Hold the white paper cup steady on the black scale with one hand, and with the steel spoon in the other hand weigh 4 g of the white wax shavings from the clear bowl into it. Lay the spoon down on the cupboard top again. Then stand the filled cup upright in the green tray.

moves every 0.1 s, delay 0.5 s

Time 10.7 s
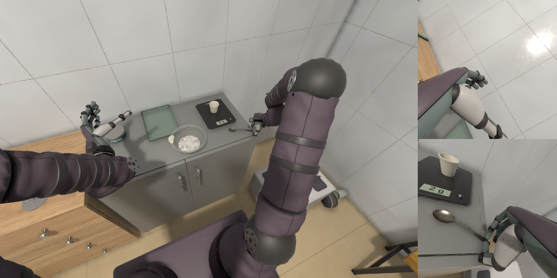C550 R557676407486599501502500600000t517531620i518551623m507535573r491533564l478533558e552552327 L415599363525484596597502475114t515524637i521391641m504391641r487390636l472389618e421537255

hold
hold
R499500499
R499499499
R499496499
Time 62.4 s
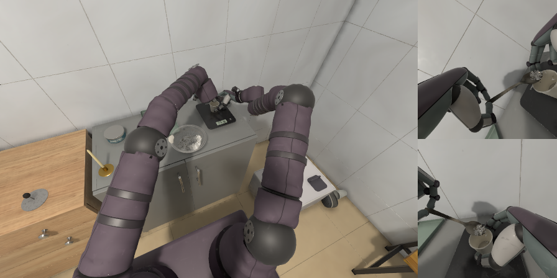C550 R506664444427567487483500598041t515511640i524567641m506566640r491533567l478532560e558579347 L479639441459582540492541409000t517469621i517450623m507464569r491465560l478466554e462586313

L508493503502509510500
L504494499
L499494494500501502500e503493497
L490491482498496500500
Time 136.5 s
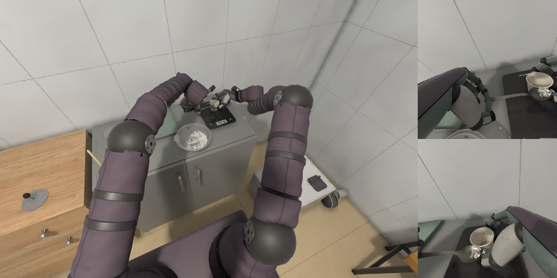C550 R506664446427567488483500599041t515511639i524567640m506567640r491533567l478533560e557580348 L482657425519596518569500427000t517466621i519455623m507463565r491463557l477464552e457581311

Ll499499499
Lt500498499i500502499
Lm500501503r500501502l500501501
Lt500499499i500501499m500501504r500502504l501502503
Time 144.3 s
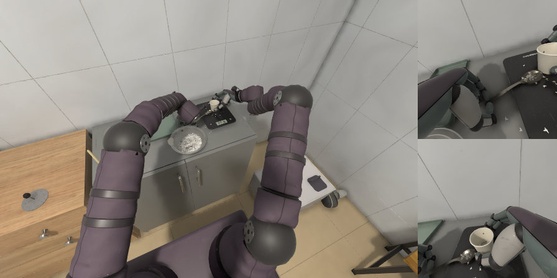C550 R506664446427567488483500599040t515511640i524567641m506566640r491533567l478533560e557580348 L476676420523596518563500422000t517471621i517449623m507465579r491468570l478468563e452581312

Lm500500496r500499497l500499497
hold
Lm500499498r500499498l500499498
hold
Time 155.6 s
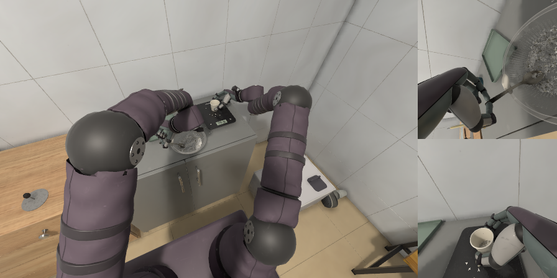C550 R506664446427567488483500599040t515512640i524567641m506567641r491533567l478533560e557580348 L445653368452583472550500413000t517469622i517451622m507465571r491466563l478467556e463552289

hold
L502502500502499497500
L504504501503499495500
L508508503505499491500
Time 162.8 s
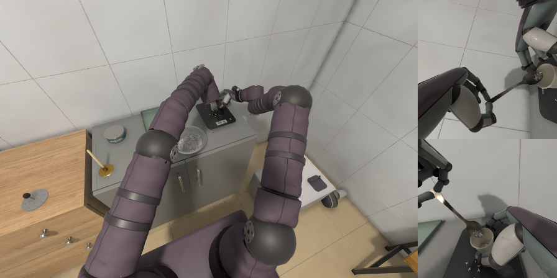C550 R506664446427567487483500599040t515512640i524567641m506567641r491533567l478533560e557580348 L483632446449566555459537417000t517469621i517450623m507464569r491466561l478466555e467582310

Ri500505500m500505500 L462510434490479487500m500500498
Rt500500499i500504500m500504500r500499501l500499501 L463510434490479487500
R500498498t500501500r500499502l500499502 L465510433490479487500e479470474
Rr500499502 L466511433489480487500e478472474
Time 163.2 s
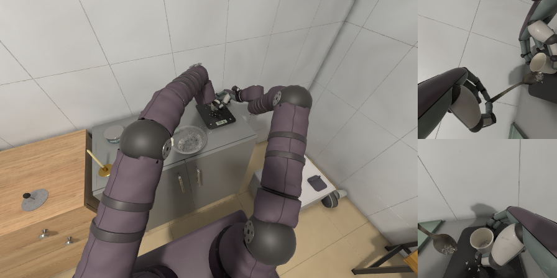C550 R506664446427567487483500599041t515512640i524568641m506568641r491533567l478533560e557580348 L473633429449576539480534408000t517469621i517450623m507464571r491466562l478467557e466566301

Rt500501500r500500502l500500502 L467511433489480487500
L468510432489480487500
L469510432490479487500
L470509434490480488500
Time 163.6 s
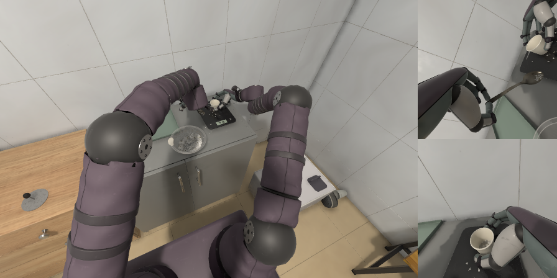C550 R506664446427567487483500599051t515509639i524574641m506574641r491533568l478532560e557580348 L462637409454586521504526404000t517469621i518450623m507464569r491465561l478466555e460555292

L475508443491483489500
L481506455493486491500
L489503471495491494500
L494501484497495497500
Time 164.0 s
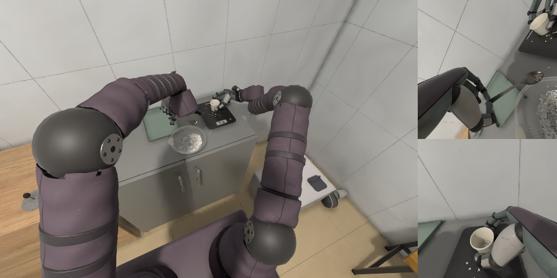C550 R506664446427567487483500599050t515510639i524575641m506575641r491532570l478532563e557580348 L452641388464593504527514405000t517469621i518450623m507464569r491465561l478466555e452546283

Lt500498500
Lt500499500i500503498m500500501r500500501
Lm500500502r500501501l500500501
Lr500501502
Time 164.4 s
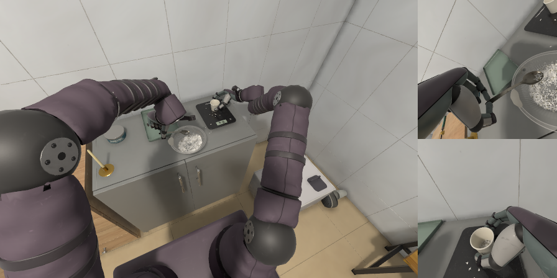C550 R506664446427567487483500599050t515510639i524575641m506575641r491532570l478532563e557580348 L446643370475596491544503410000t517469621i518450623m507464569r491465561l478466555e445542277

Lm499500502l500501502
hold
hold
hold
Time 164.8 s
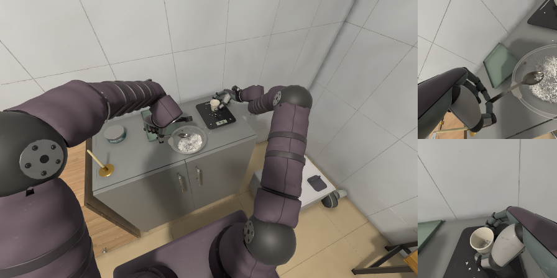C550 R507664446427567488483500599050t515510639i524575641m506575641r491532570l478532563e557580348 L445644368477597488547500412000t517470622i517451623m507464569r491465561l478466555e445542276

R500498500500499500500 L504500505501499499500
R501497501t500504500i500494500m500495500 L509500513502498497500
L516501526503496494500
R501498501i500494500m500495500 L522502536505495492500e511516524
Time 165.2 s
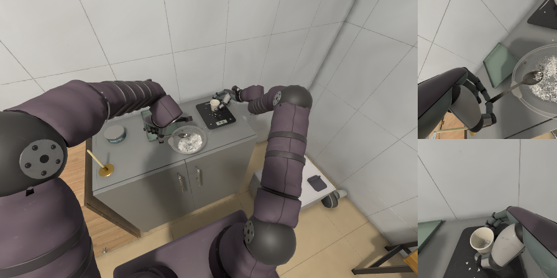C550 R507664446427567488483500599050t515510639i524575641m506575641r491532570l478532563e557580348 L445644368477597488547500412000t517470622i517451623m506464571r491466563l478467557e445542276

Rt500498500i500499500m500495500 L526503543506494490500e513520529
Rt500499500i500498499m500499499 L528504546507494489500
Rt500501500r500500499l500500499 L529505547507493489500
Rt500503500i500497500m500500499r500500498l500500498 L530506548507493489500t501497499l500500499
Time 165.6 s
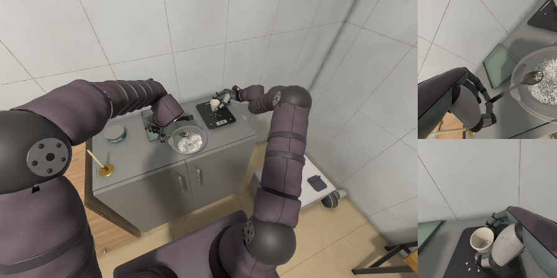C550 R507663447427567487482500598044t515512639i524571641m506571641r491532570l478532563e557581348 L447644371479597489548500412000t517470622i517451623m506464571r491466563l478467557e445543279

Ri500498500m500499500r500500497 L531507548507493489500i501503498m500499499r500499499l500499498
Rl500500498 L531507548507493489500m500499498r500499498
L532508547507494489500
L532509547507494489500
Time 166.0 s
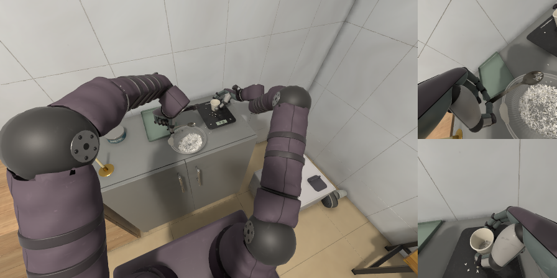C550 R507663447427567487482500598044t515510640i524568640m506569640r491532570l478532563e557581348 L456646385490599494554500416000t517470622i517451623m506464571r491466563l478467557e449549287

L532511547506494490500e509546534
L532512546506494490500e507551535
L531513545506493490500e507557534
R500499498 L529513543506494491500e509561531
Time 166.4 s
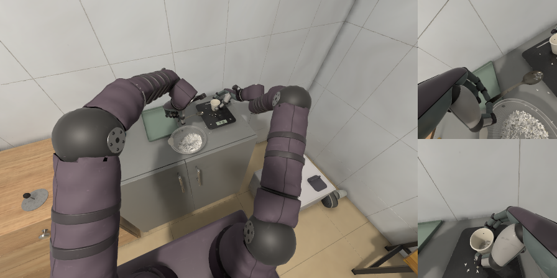C550 R507663447427567487482500598043t515511640i524568641m506569640r491532567l478532560e557581348 L466648401502600500560499420000t517470622i518451623m506463569r491465561l478466555e452559298

R500500498 L522510536506497494500e510555526
L514506529506501499500
L504499521506507506500
Rt501503500m500499500 L498494517506512512500
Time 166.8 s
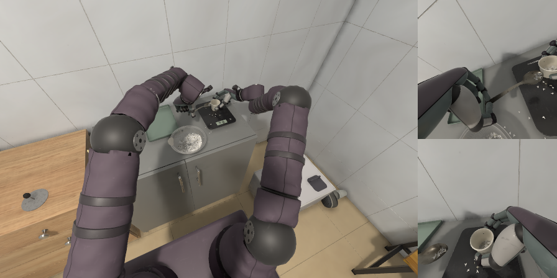C550 R507663447427567487482500598042t515511640i524568641m506568640r491532567l478532560e557581348 L477652416512599506565497424000t517470622i518451623m506463569r491465561l478466555e454574308

L494490515506515516500i500502499
R499499499 L493488514506517518500t501498499m500501501r500501501l500500501
R499499499t500502500 L493487514505517518500
Ri499498500 L495487514505517518500t500497499m500500501
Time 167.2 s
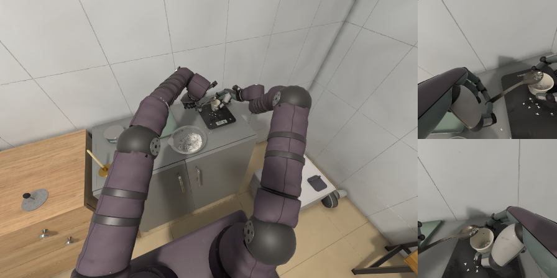C550 R507663447427567487482500598042t515511640i524568641m506568640r491532567l478532560e557581348 L482654427515598511565499424000t517470622i518451623m506463569r491465561l478466555e457588314

L496487513505517519500i500503499m500499500r500499500l500500499
L498486513506517519500m500499499r500499499
L499485513506518519500i501503498
L500485513506518518500
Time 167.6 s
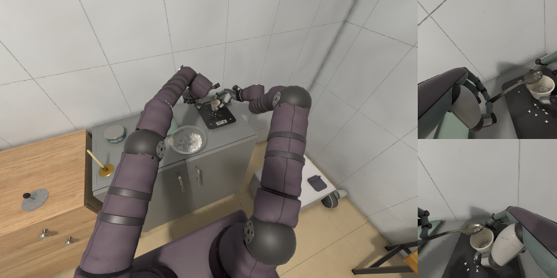C550 R507663447427567487482500598041t516512640i524568641m506568640r491532567l478532560e557581348 L480651432500599515551514415000t517470622i517451623m506464570r491466561l478466555e459591315

L502485513506518518500
L503486513506517518500
L505486512506517519500
L506486511505517519500
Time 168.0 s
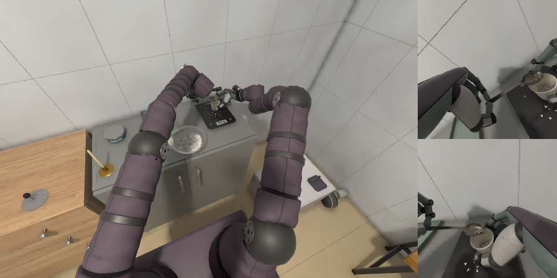C550 R507664447427567487482500598041t516512640i524567641m506568640r491532567l478532560e557581348 L478647437483596522530526408000t517469622i517451623m507463569r491465561l478466555e461592315

L508485511505517518500
L509485510505518518500
L511486510505518518500
Rt499502500 L511487509506518519500
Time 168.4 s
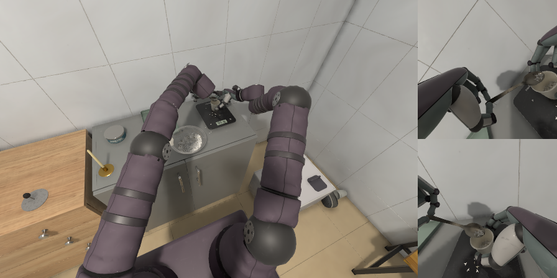C550 R507664447427567487482500598041t516512640i523567641m506568640r491532567l478532560e557581348 L478643442470590532507535407000t517469622i518451623m507463569r491465561l478466555e462592315

L513487508506517518500
L513488507506517518500
L514488506506517518500
L515489504506517518500
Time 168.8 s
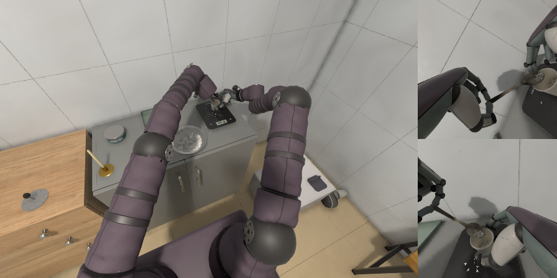C550 R507664447427567487482500598041t516512640i523567641m506568640r491532567l478532560e557581348 L480638447459581542482538409000t517469622i518451623m507463569r491465561l478466555e464593315

L516489502507517517500
L515489500508517516500
L513491498507515514500t501496498
L510493498505511511500
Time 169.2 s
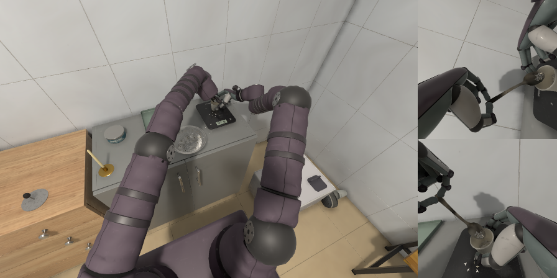C550 R507664447427567487482500598041t515512640i523567641m506568640r491532567l478532560e557581348 L484634450453570555458537417000t517469622i518451623m507463569r491465561l478466555e465592314

L506495498503507506500t501498499i500502499
Lm500501501r500501501l500500501
Lm500501502r500501502
Ll500501502
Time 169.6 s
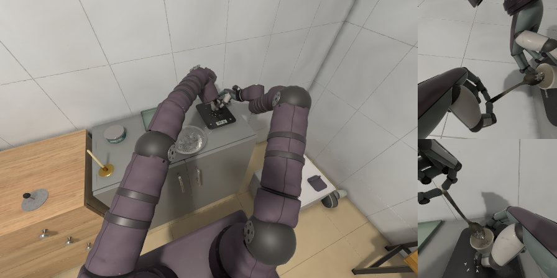C550 R507664447427567487482500598041t515512640i523567641m506568640r491532567l478532560e557581348 L489631452453556568438533429000t517469622i518451623m507463569r491465561l478466555e466589313

hold
hold
hold
hold
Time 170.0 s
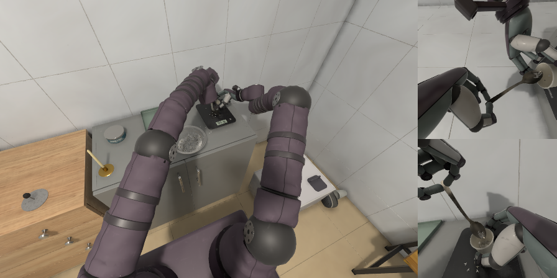C550 R507664447427567487482500598041t515512640i523567641m506568640r491532567l478532560e557581348 L491630452454552572432531434000t517469621i518451623m507464570r491466562l478466555e467588312

L499499497
hold
hold
hold
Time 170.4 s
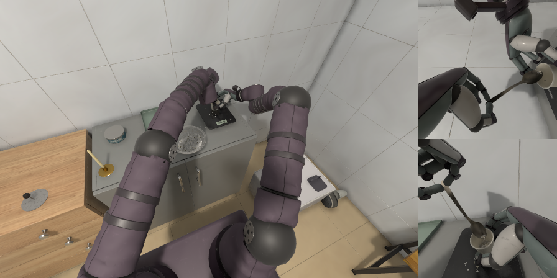C550 R507664447427567487482500598041t515512640i523567641m506568640r491532567l478532560e557581348 L491630452454552572432532434000t517469621i518451623m507464571r491466563l478467557e467588312

hold
L494497494500497499500
L489495489498495496500e504486493
L481493481496490493500e503475488
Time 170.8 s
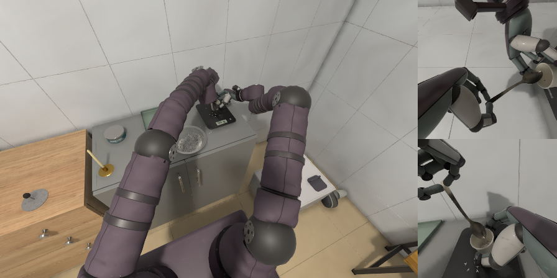C550 R507664447427567487482500598041t515512640i523567641m506568640r491532567l478532560e557581348 L491630452454552572432532434000t517469621i518451623m507464571r491466563l478467557e467588312

L474492474494487489500
L468496467493483487500
L464500463492482486500
L464504460491481486500
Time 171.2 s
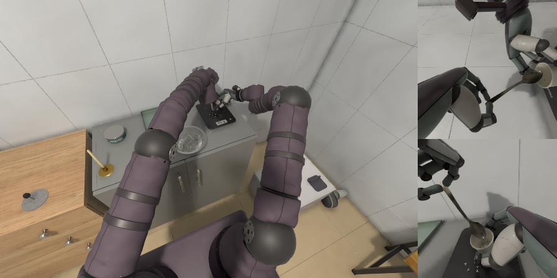C550 R507664447427567487482500598041t515512640i523567641m506568640r491532567l478532560e557581348 L490630451453553571434532432000t517469621i518451623m507464571r491466563l478467557e467586311

L463506459491481486500t501497499l500500499
L464507457491481485500i500503499m500499499r500500499l500499498e488470482
Rt499501500i500499500 L464508457491481485500m500499498r500499498
Rt500501500i500499500 L465508456491480485500
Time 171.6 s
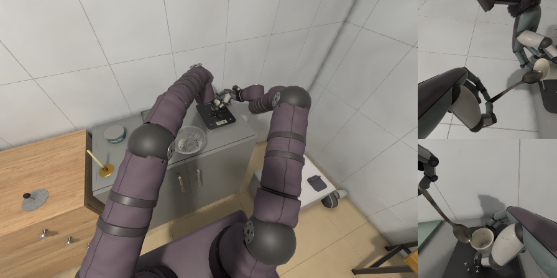C550 R507664447427567487482500598041t515512640i523567641m506568640r491532567l478532560e557581348 L481629442451563560449535421000t517469621i518451623m507464571r491466563l478467557e467575306

Rt500499500i500501500m500501500 L466508456490480485500
Rt500497500i500503500m500504500 L467508455490481485500
Rt500495500i500505500m500505500 L468509454490481485500
L468509454491481485500e478480484
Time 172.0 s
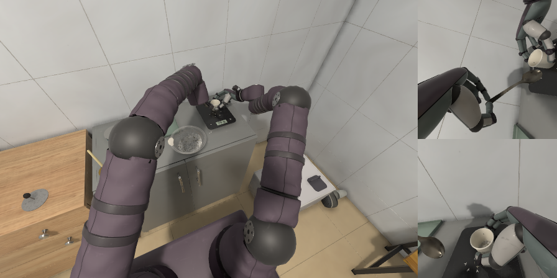C550 R507664447427567487482500598041t515512640i523567641m506568640r491532567l478532560e557581348 L470632429451576544471533410000t517469621i517451623m507464570r491466562l478466555e464565300

Rt501500500i500505500m500503500r500500501l500500501 L469509454491481486500e479482484
Rt500502500r500500502l500500502 L470508453491481486500e478483483
Ri500502499r500500503 L471508453490481485500e475484484
Rl500500502 L471508452490481485500
